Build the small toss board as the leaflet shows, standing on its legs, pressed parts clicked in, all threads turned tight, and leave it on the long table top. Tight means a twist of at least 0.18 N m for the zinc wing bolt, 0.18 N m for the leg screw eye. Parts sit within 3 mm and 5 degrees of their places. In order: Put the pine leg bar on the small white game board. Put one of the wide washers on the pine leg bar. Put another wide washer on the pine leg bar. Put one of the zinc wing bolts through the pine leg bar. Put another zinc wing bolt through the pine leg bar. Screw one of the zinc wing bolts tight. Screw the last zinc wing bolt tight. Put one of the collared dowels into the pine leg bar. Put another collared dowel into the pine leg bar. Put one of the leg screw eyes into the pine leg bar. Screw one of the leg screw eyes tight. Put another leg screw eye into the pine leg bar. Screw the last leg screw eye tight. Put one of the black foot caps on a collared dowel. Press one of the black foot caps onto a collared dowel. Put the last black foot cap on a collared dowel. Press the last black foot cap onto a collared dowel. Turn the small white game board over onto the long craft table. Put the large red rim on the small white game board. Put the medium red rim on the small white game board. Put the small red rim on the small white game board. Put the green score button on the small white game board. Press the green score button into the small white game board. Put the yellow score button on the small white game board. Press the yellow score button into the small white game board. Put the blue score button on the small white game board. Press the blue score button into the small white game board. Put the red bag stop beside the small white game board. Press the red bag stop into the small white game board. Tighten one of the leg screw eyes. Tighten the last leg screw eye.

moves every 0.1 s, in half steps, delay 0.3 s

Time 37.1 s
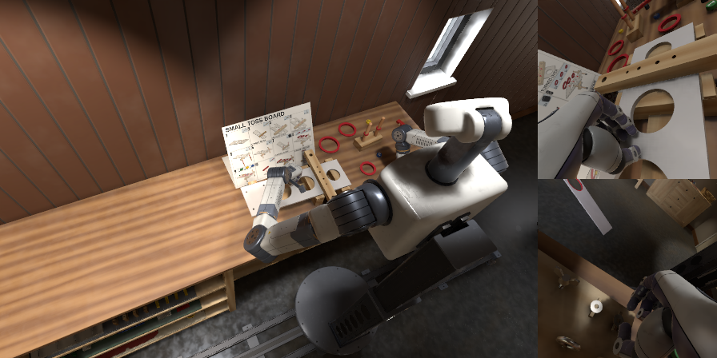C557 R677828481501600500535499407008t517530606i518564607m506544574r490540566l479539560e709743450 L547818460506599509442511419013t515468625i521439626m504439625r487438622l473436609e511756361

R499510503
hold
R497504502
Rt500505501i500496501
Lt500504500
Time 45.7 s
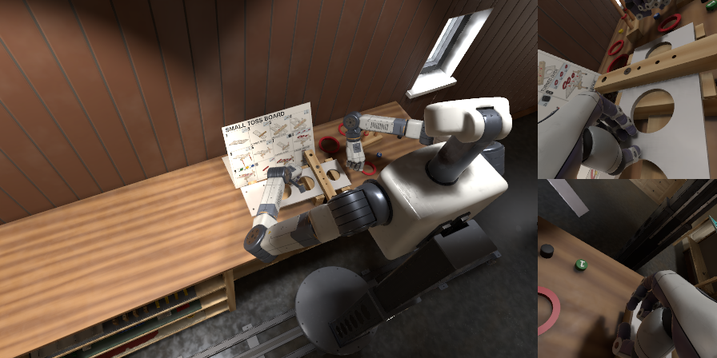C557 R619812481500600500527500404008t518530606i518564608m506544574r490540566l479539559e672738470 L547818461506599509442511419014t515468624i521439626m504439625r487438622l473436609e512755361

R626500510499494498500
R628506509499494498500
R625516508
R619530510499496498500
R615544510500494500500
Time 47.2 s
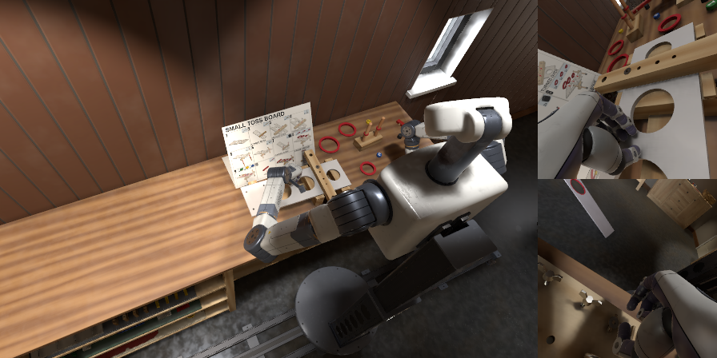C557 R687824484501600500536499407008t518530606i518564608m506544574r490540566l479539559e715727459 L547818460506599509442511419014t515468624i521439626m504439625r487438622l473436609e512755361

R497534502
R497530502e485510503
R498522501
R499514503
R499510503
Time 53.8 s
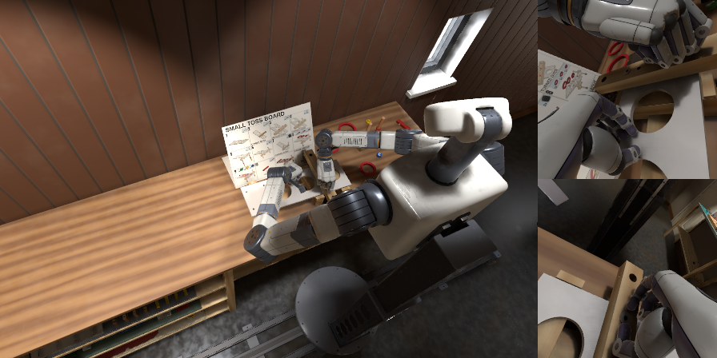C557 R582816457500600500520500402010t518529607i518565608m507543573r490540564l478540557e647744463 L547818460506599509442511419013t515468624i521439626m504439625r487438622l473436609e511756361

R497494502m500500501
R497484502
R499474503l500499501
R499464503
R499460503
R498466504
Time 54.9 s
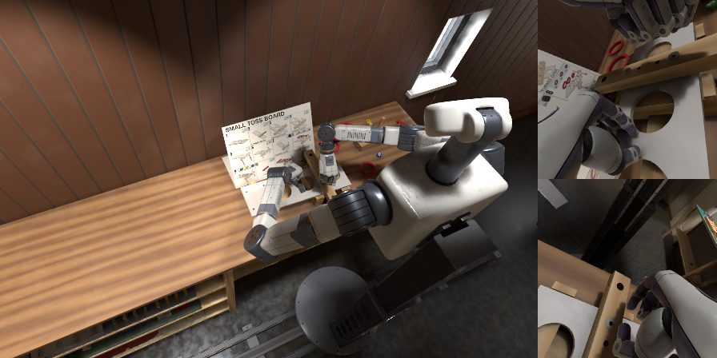C557 R582805457500600500521500402010t518529607i518565608m507543574r490540566l478539559e650741466 L547818460506599509442511419013t515468624i521439626m504439625r487438622l473436609e511756361

R498502504
Rt500500501i500501502
Rt500493509i499509511m499501512
Rt501479517i500525517m498513533
Rt500467515i503533513m499542546
Rt498468507i506529504m500554537
Ri506515499m502544517 Lt500503501
Rt498490499i504506499m501527503
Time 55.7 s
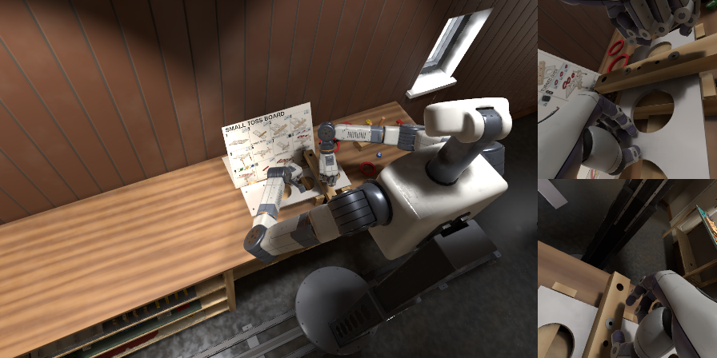C557 R582805457500600500520500402035t518516620i517583624m505548599r490540566l478539559e650741466 L547818460506599509442511419013t515468624i521439626m504439625r487438622l473436609e511756361

Rm501512499
hold
hold
R513504516500512500500t499506501i500495501m500497500
R532506530500526500500t499518501i500486501m500488500
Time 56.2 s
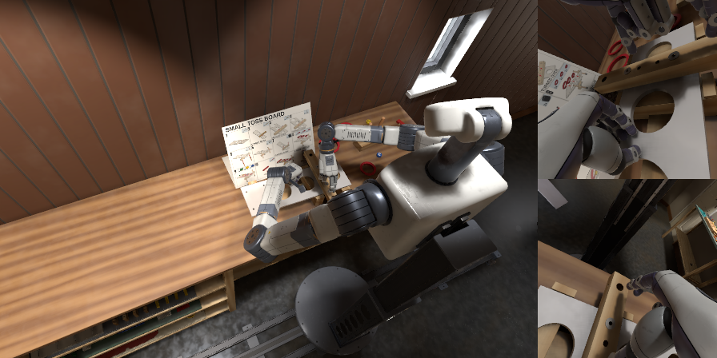C557 R582805457500600500520500402096t516488623i524606624m506605625r490540566l478539559e650741466 L547818461506599509442511419013t515468624i521439626m504439625r487438622l473436609e511756361

R559508552498546501500t500517501i500486500m500488500
R579510568498564501500t500513500i500489500m500488500
R594512577499574498500t500514500i500488500m500488500e631498499 Lt499504501
R598514572500576500500t500516500i500487500m500488500e633492491
R601514565500576500500t500515500i500488500m500488500
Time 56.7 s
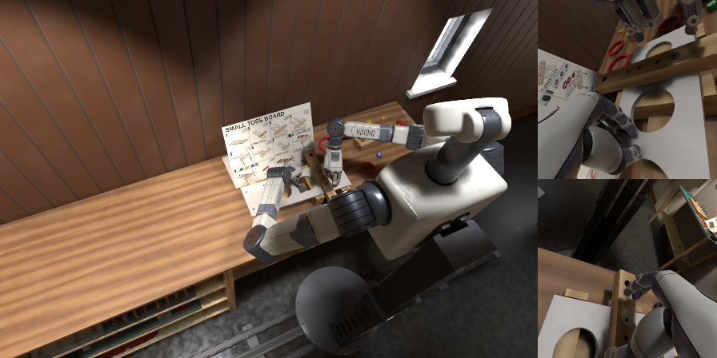C557 R590806464500600500497500400073t515505624i524591625m506595625r490540566l478539559e659742467 L547818460506599509442511419013t516467624i521439626m504439625r487438622l473436609e511756361

R605514560500576500500i500488500m500488500 Lt499503501
R609512560500578500500t500501500i500495500m500488500
R607512556500578500500t500501500i500495500m500495500
R606512548500578500500t500498500i500499500
R607512539502578499500t500503500i500497500m500499500r500500499l501500499
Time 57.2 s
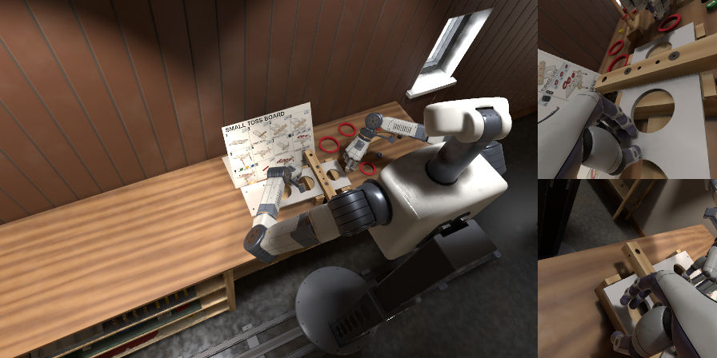C557 R617809481501600500434500425036t515523624i524573625m506576625r490540566l478539559e693740463 L547818461506599509442511419014t515468624i521439626m504439625r487438622l473436609e511756361

R604512527502576499500t500502500m500497500r500501500l501500500e598446449
R605512517500578500500t500503500i500498500
R604510513500578500500t500499500m500499500r500500501 Lt499503501
R603510511500576500500t500501500
R596510511502572499500t500500501
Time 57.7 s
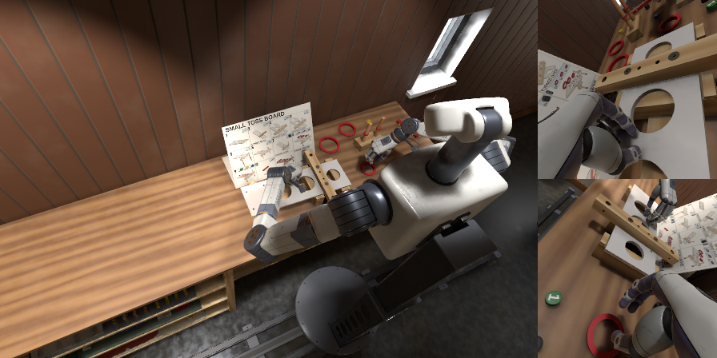C557 R645811490501600500401501485031t515524624i524569625m506570625r490540565l479539559e721731450 L547818461506599509442511419014t515468624i521439626m504439625r487438622l473436609e511756361

R593510510502570499500t500501500i500501500
R581508506502560499500
R566508502500548500500
R552506499500538500500e518484473
R548506500500536500500e520500461
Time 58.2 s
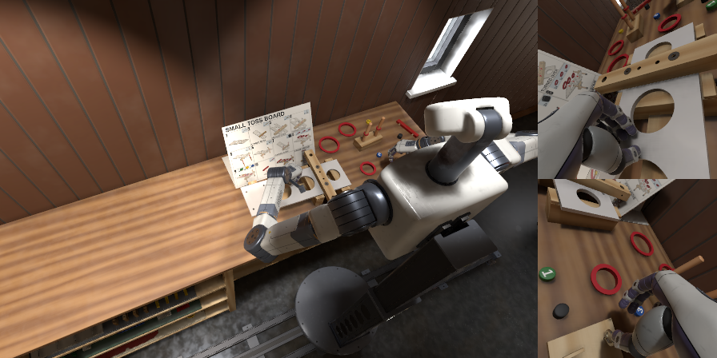C557 R671813492501600500412501548030t515525625i524569625m506570625r490540566l479539559e737714440 L547818461506599509442511419014t515468624i521439626m504439625r487438622l473436609e511755361

R551508497500538500500e521510448
R557506499500540500500e520518439
R563506497499542498500e519522430
R564506499499542498500
R557506499500540500500
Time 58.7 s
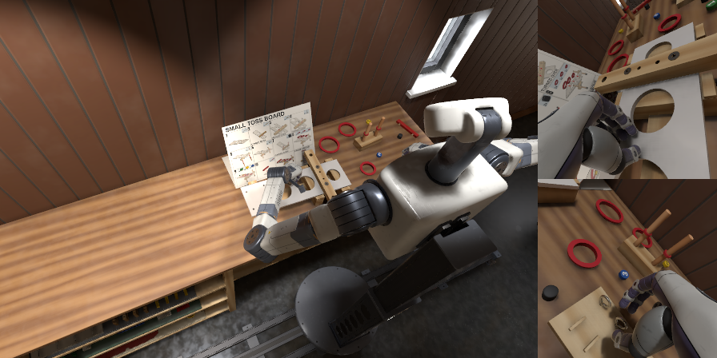C557 R685814491500600500434500575030t515525624i524570625m506570625r490540566l479539559e742710433 L547818461506599509442511419013t515468624i521439626m504439625r487438622l473436609e511756361

R549506499500534500500
R531504499501522497500
R511502502
R499502503
R498502504500500500500 Lt500504501
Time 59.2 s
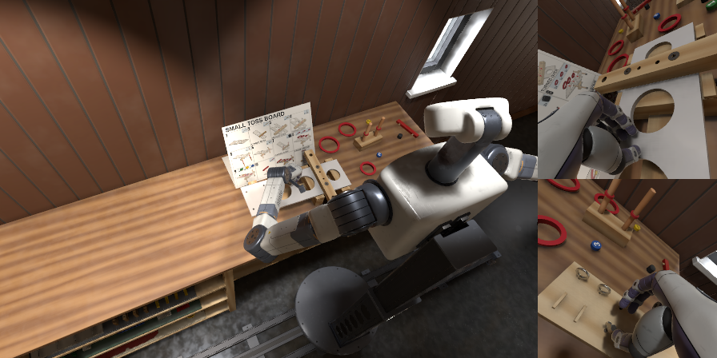C557 R700815490500600500463500593030t515525624i524570625m506570625r490540566l479539559e745716415 L547818460506599509442511419013t515468624i521439626m504439625r487438622l473436609e511756361

hold
R499504503
R499510503
R497520502
R497532502
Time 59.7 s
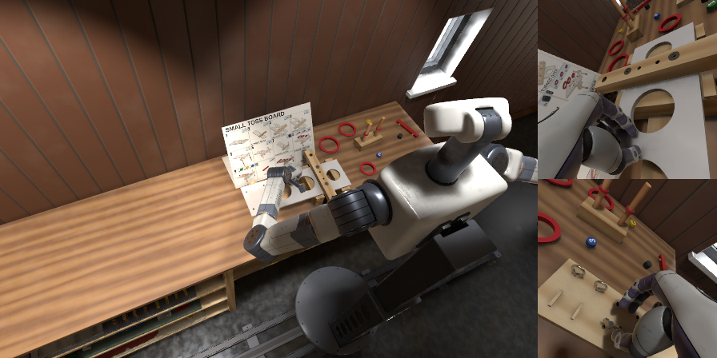C557 R700816490500600500465500594030t515525624i524570625m506570625r490540566l479539559e745718413 L547818461506599509442511419014t515468624i521439626m504439625r487438622l473436609e511756361

R499536503
R498534501
R498526501
R499518503
R499512503
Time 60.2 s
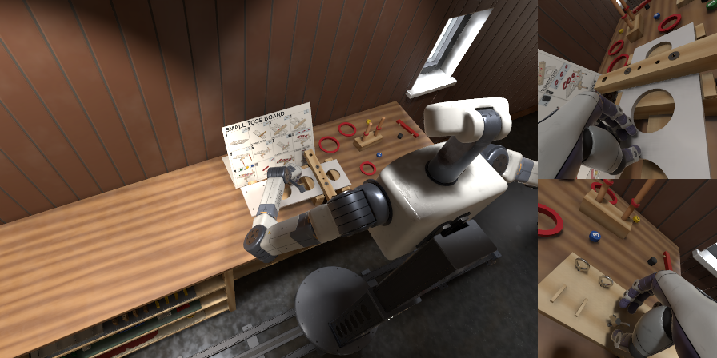C557 R700822489501600500465500594030t515525624i524570625m506570625r490540566l479539559e743722413 L547818461506599509442511419014t515468624i521439626m504439625r487438622l473436609e511756361

hold
hold
Rt500503500i500496500m500496500
Rt500505500i500495500m500495500
Ri500495500m500495500
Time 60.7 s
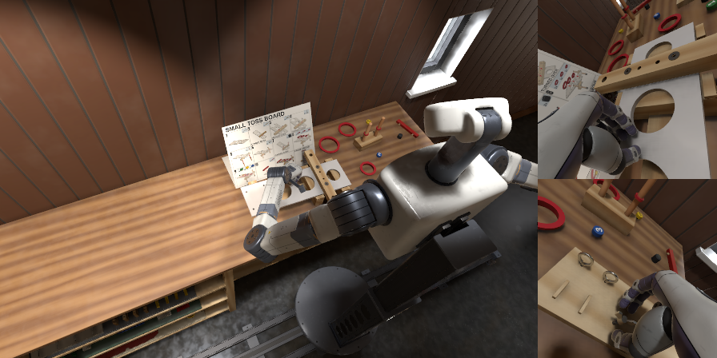C557 R700825489500600500465500594030t515525624i524570625m506570625r490540566l479539559e742725413 L547818461506599509442511419014t515468624i521439626m504439625r487438622l473436609e511756361

Rt500504500i500495500m500495500
Rt500504500i500495500m500495500
Rt500504500i500495500m500495500
Rt500504500i500494500m500495500
Rt500504500i500494500m500495500
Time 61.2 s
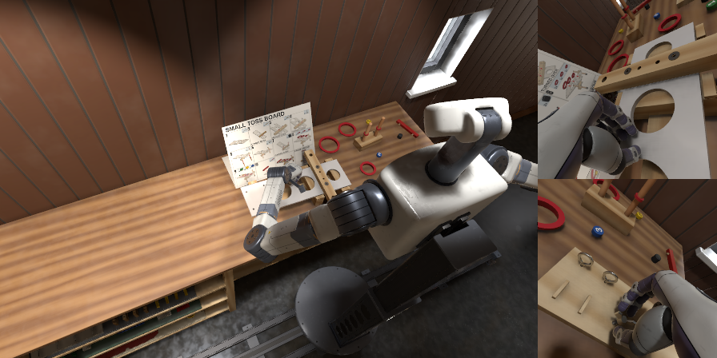C557 R700825489501600500465500594017t515530624i524563626m506563625r490540566l479539559e742725413 L547818461506599509442511419014t515468624i521439626m504439625r487438622l473436609e511756361

Rt500504500i500494500m500495500 Lt499503500
Rt500504500i500494500m500495500
Rt500499500i500499500m500494500
Rt500508497i499496498m500497498r500500499 Lt499503501
Rt501517494i498493496m499495496r500500497l500500498
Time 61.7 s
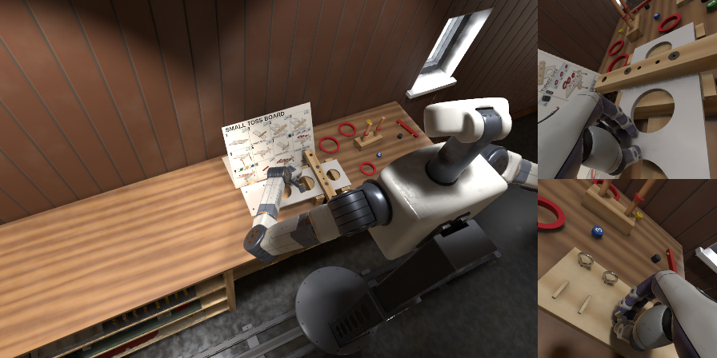C557 R700825489500600500465500594005t515535625i524555626m506556626r490540566l479539559e742725413 L547818461506599509442511419014t515468624i521439626m504439625r487438622l473436609e511756361

Rt502520493i498492497m499495496
Rt502516495r500500497l501500497
Rm500493497r500500497
Rt502514495r500500497l501501497
Rr500500497
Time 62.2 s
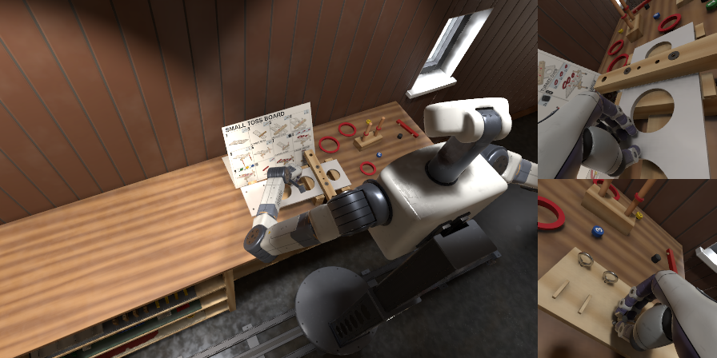C557 R700825489501600500465500594002t515537624i524554626m506555625r490540564l479539558e742725413 L547818461506599509442511419014t515468624i521439626m504439625r487438622l473436609e511756361

hold
Rm499493496r500500497l500500498
R497500502
R497496502 Lt499502502
R499488503r499501498l500501499
R499480503
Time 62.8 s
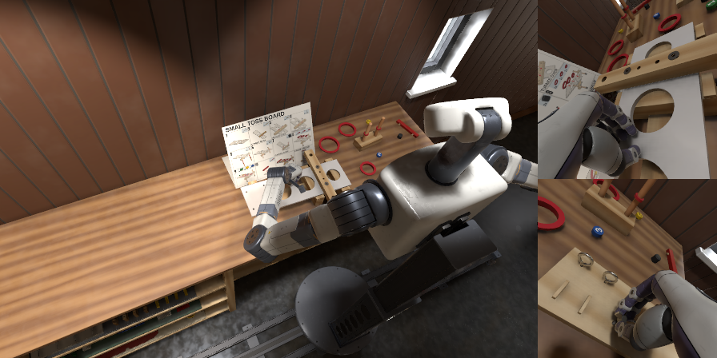C557 R700825489501600500465500594002t515537624i524554626m506555625r491540559l479540554e742725413 L547818460506599509442511419014t515468624i521439626m504439625r487438622l473436609e511756361

R492474503500496500500
R478464503500486500500r500502499l500501499
R455452501498468501500
R425438499498446501500
R413438495497438499500t502516494i497491496r500501499
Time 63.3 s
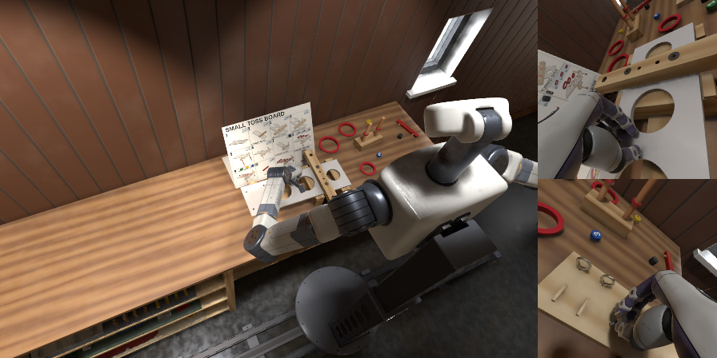C557 R700821489500600500464500593002t515537624i524554626m506554625r490540557l479541552e743722413 L547818460506599509442511419013t515467625i521439626m504439625r487438622l473436609e511756361

R428452497499448498500t503517494i497490496 Lt500503500
R451468499500462500500t503519493m500492496
R461474499498470501500t503521492i497488495m500491495 Lt499503500
R463474498498472501500
R455476497498466501500t503520492
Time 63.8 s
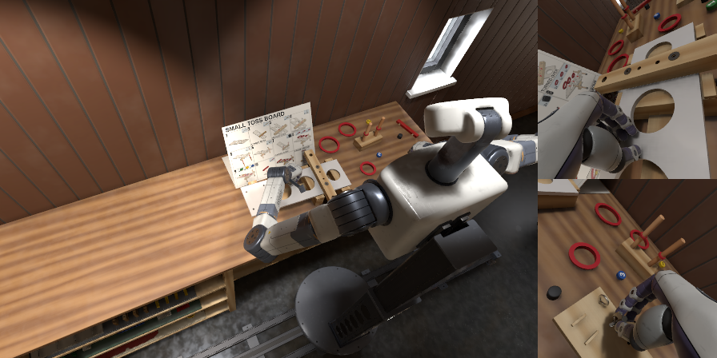C557 R683808488501600500430501571002t515537624i524554626m506554625r490543556l478542551e744701434 L547818461506599509442511419013t516467625i521439626m504439625r487438622l473436609e511756361

R439484495500456500500i498488495
R423490496498446501500t502516494i498490496m499493497 Lt499503501
R413494495498436501500t502514495i498491497m499495498
R403498495498428501500t502515494i498491496m499494497
R393500494500420500500t502517494i498489496m499493497
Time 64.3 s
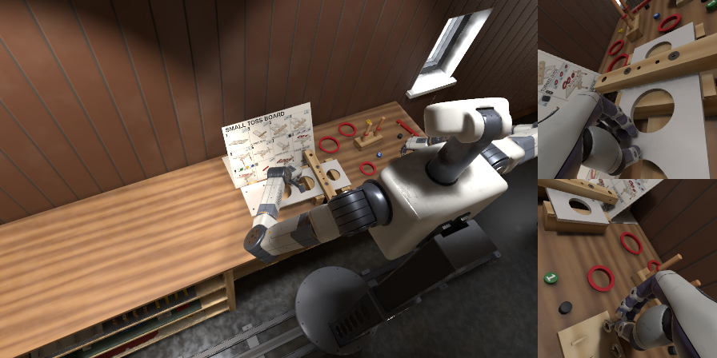C557 R672801487501600500412501547002t515537624i523554626m507554625r490543556l478542551e742700439 L547818461506599509442511419014t515468624i521439626m504439625r487438622l473436609e511756361

R389502495500418500500t502519493i497488495m499491496
R386502494500416500500t502521492
R383502493499416498500m499491495
R381502495499416498500
R380502493499418498500
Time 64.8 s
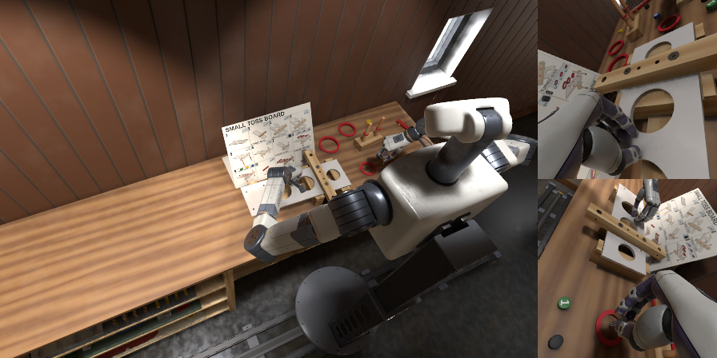C557 R648800485500600500401500484002t515537624i524554626m506554625r490543556l478542551e730726444 L547818460506599509442511419014t515468624i521439626m504439625r487438622l473436609e511756361

R379502491497418499500
R377502492499418498500
R377502492500420500500
R375502492500418500500
R376502491500418500500
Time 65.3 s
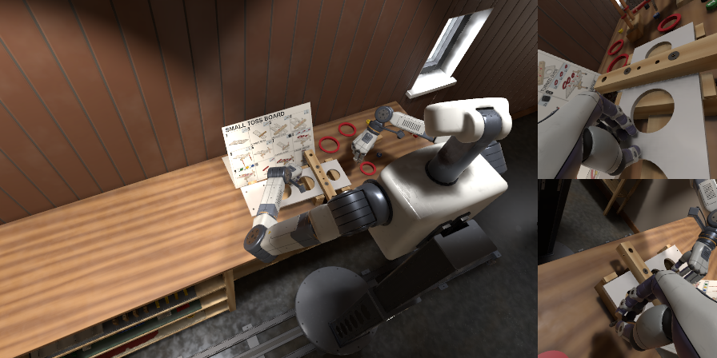C557 R617801483500600500438500421002t515537624i523554626m506554625r490543556l478542551e695742461 L547818461506599509442511419014t515468624i521439626m504439625r487438622l473436609e511756361

R379502491500420500500
R390502494500428500500
R417500495500446500500e361450479
R448500498500464500500e409460481
R479502502e458480492
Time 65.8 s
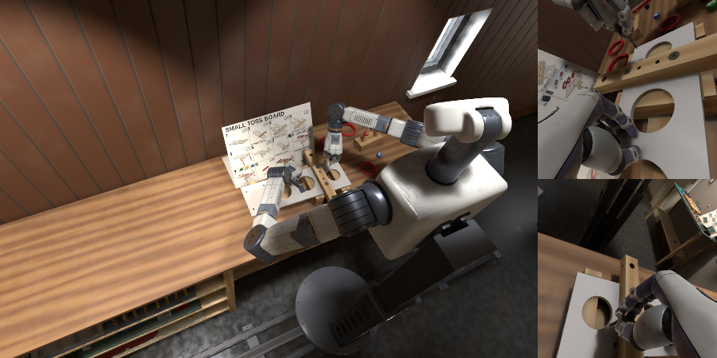C557 R586801481500600500507500400002t515537624i523554626m506554625r490543556l478542551e649738468 L547818461506599509442511419014t515468624i521439626m504439625r487438622l473436609e511756361

Lt499504501
hold
hold
R498504504
R498506504501500497500
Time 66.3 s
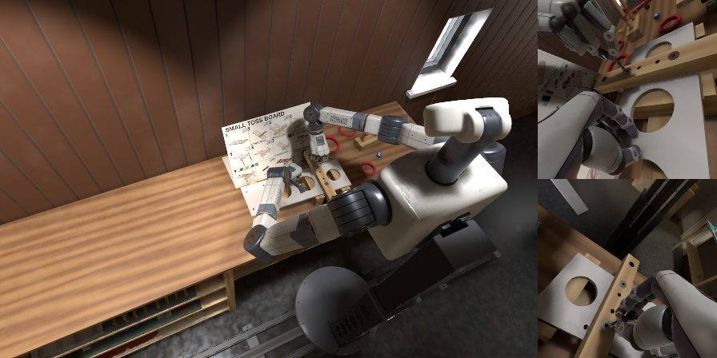C557 R574801480501600500534500406002t515537624i523554626m506554625r490543556l478542551e628730465 L547818460506599509442511419013t515467624i521439626m504439625r487438622l473436609e512756361

R499510503e493492500
R499510503e494492502
R499512503e496494501
R498510501e496498501
R498508501e495496503
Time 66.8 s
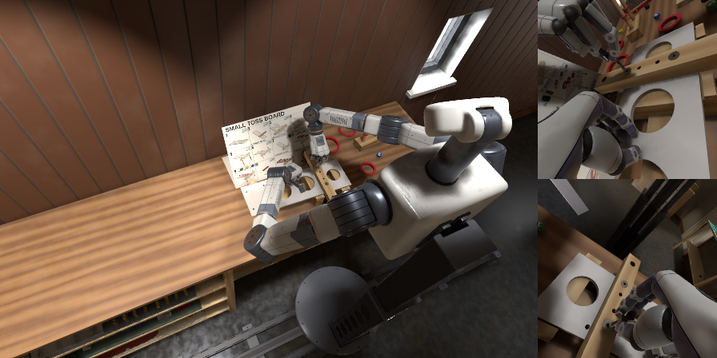C557 R574802480501600500534500406002t515537624i523554626m506554625r490543556l478542551e627730465 L547818461506599509442511419014t515468624i521439626m504439625r487438622l473436609e512755361

R498508504m499492497
hold
hold
hold
R499506503
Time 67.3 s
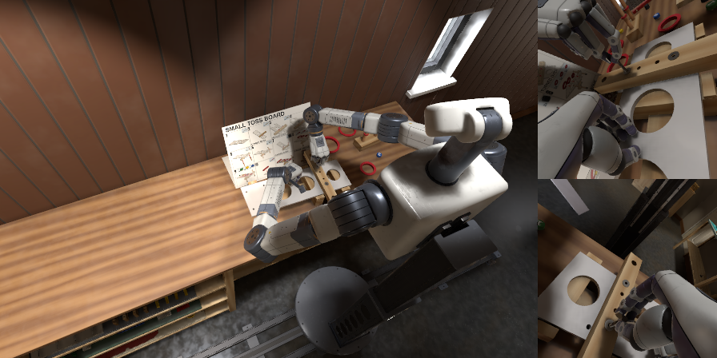C557 R574803480502600500534500406002t515537624i523554626m506554625r490543556l478542551e626728465 L547818460506599509442511419013t515468624i521439626m504439625r487438622l473436609e512756361

R502504503500502500500
R502504503500510500500e513496513
R499504503499516498500e512492511
R499504503499498498500
R496502501500476500500
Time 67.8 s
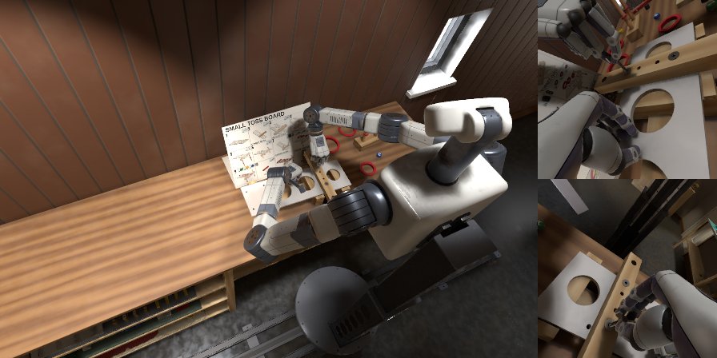C557 R574803480501600500533500406002t515537624i523554626m505554625r490543556l478542551e627728466 L547818460506599509442511419013t515468624i521439626m504439625r487438622l473436609e512756361

R496500501500476500500
R495502503500494500500
R498502504500516500500
R499502506500530500500 Lt499504502
R499502506500514500500
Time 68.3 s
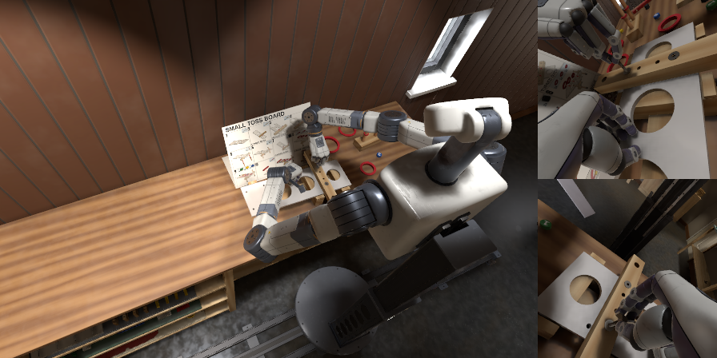C557 R574803480502600501539500408002t515537624i523554626m505554626r490543556l478542551e625727466 L547818460506599509442511419013t515467624i521439626m504439625r487438622l473436609e511756361

R501502504499488498500
R499502503497474499500
R499502503500478500500
R499502503500502500500
R501502502500526500500
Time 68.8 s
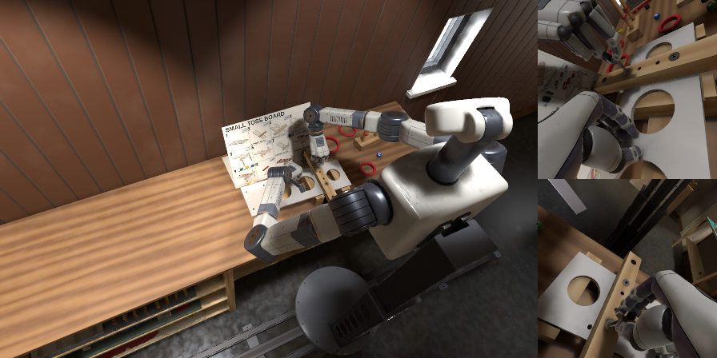C557 R575803480502600500534499406002t515537624i523554626m505554626r490543556l478542551e626727466 L547818461506599509442511419014t515468625i521439626m504439625r487438622l473436609e511756361

R501502502500524500500 Lt499504500
R498502501500506500500
R494502499498482501500
R493502500500470500500t502520492m500491495
R492502503500488500500
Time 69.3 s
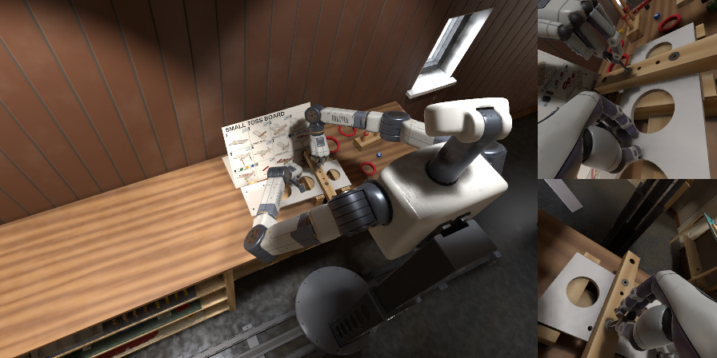C557 R575803480502600501529500404002t515537624i523554626m505554626r490543556l478542551e629728467 L547818461506599509442511419014t515468625i521439626m504439625r487438622l473436609e511756361

R496502505499514498500
R500502507499526498500
R500502507500520500500
R502502506500496500500
R501502504500474500500
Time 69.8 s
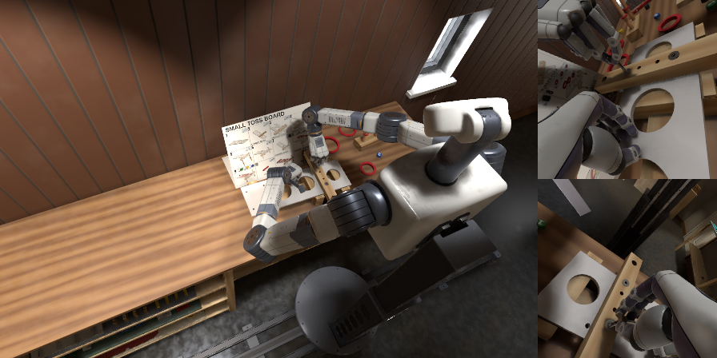C557 R574803480502600500533499406002t514537624i523554626m505554625r490543556l478542551e625727466 L547818460506599509442511419013t515467624i521439626m504439625r487438622l473436609e511756361

R498504501500482500500
R497506499500502500500
R500506500500510500500
L502518499
R499502503 Lt499504501
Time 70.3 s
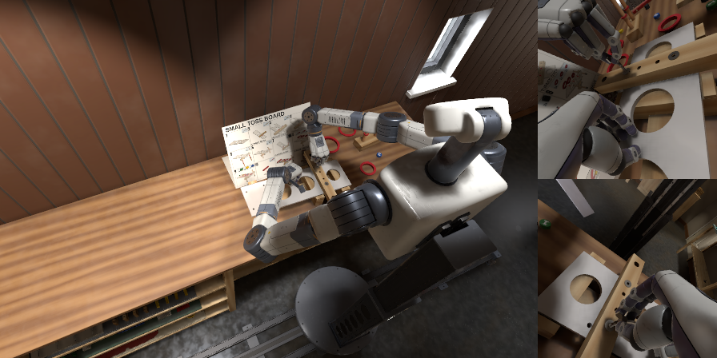C557 R574803480502600501537500407002t514537624i523554626m505554625r490543556l478542551e625727465 L547818460506599509442511419013t515467624i521439626m504439625r487438622l473436609e511756361

hold
hold
R498506504
R499512503
R499520503
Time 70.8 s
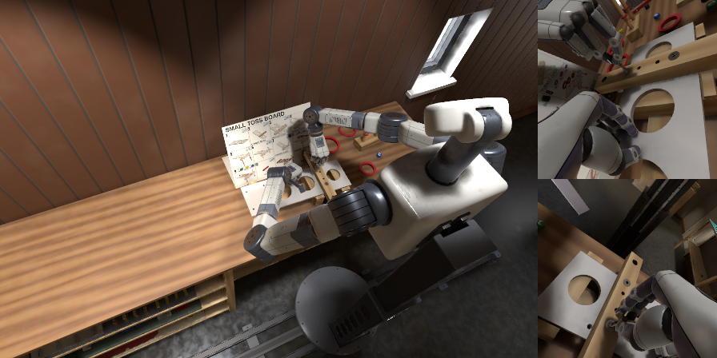C557 R574803480502600501534500406002t514537624i523554626m505554625r490543556l478542551e626728466 L547818461506599509442511419014t515468624i521439626m504439625r487438622l473436609e511756361

R498524501
R497526502
R498524504
R499518503500504500500
R499514503500510500500
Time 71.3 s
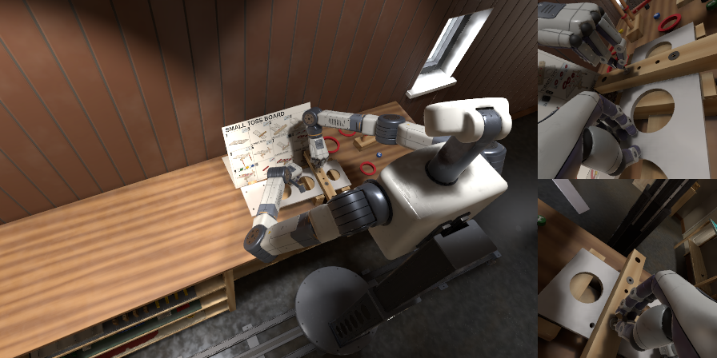C557 R574807480502600500534500406002t514537624i523554626m505554625r490543556l478542551e624729464 L547818461506599509442511419014t515468624i521439626m504439625r487438622l473436609e511756361

R499508503500528500500
R499506503499546498500e544508523
R499504503500546500500
R498502501500536500500t502515495i499492497m500493497
R498502501498520501500t501505499i500497499m500497499 Lt499503502
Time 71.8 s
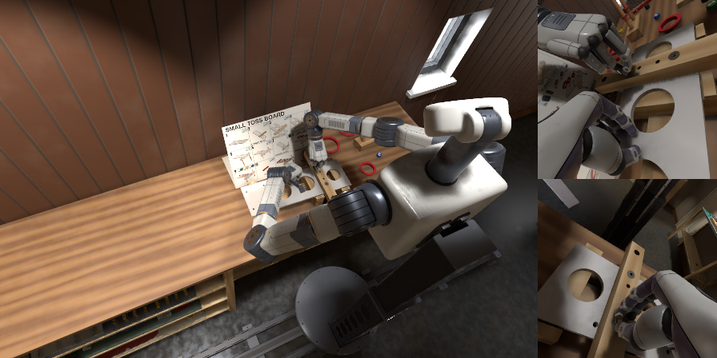C557 R574810480502600500521500402002t514537624i523553625m505554625r490543556l478542551e623730462 L547818461506599509442511419013t516468624i521439626m504439625r487438622l473436609e511756361

Rt500499500i500501500m500501500
Rt501497500i500504500m500503500
Rt501496500i500506500m500505500
Rt501485500i499519500m500517500r500500503l500498504
Rt501486500i500516500m500514500r500499503l500499503
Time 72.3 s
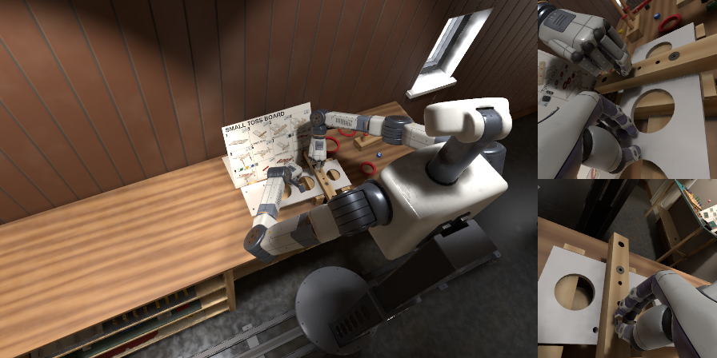C557 R574810480502600500500500400005t513535625i524553625m505556626r490543556l478542551e632732466 L547818461506599509442511419013t515467625i521439626m504439625r487438622l473436609e511756361

Rt501492500i500511500r500498507l501498506
Rm501502500r500499504 Lt499504500
Rt500501500r500499503l500500503
Rt500501500r500500502l500500502
Rl500500502
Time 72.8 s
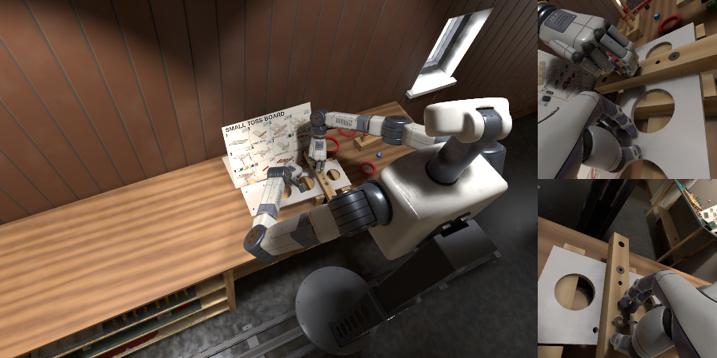C557 R574811480502600499500499400035t515521625i523571625m506571626r490541561l479539556e632732466 L547818461506599509442511419013t515467625i521439626m504439625r487438622l473436609e511756361

Rr500500502
Rr500500502
hold
Lt499504501
R499500503
R499494503
R501484504500502500500
R506472508500504500500
R523460516500514500500t500504499i500498499m500498499
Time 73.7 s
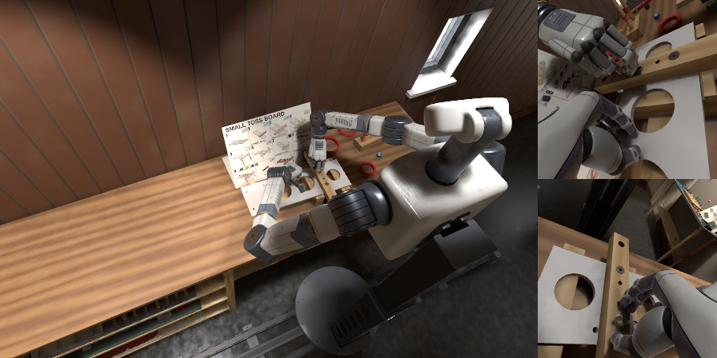C557 R574810480502600499500500400034t515522625i524571625m506571626r490541565l478539559e632732466 L547818461506599509442511419013t515468624i521439626m504439625r487438622l473436609e511756361

R549450530500528500500t501511498i500495499m500495498r500500499l500500499
R574444542500540500500t500505499i500498500m500498499r500499500l501500500e629486542
R589440551500548500500t501510498i500496500m500495499r500500498l501500498e639480535
R596446551498552501500t499495501i500501501m500502501r500500501l500500501e641480522
R600458546498556501500m500502501
